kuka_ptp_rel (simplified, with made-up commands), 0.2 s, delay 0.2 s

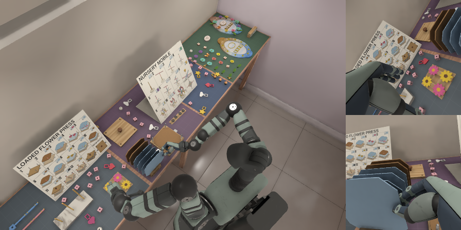R joints 97 26 61 120 3 41 -6, 454 100 126, 0 84 -54, 100 -1 -2, 0, tips 13 34 104, 19 43 105, 7 43 105, -8 34 51. L joints 168 1 -63 123 -46 -20 -32, 374 420 274, 0 0 -100, -100 0 0, 81, tips 13 10 103, 18 -89 104, 3 -90 105, -11 -90 102. Torso joints 673. Base. Camera 29 432 1407, 40 -36 -84, -62 -78 4

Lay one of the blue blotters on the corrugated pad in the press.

R: PTP_REL {A1 6.96, A2 5.83, A3 1.28, A4 2.59, A5 5.21, A6 -6.29, A7 4.71}
R: GRIP(0.4)
L: PTP_REL {A1 -0.02, A2 0.06, A3 0.00, A4 -0.07, A5 0.00, A6 -0.02, A7 0.01}
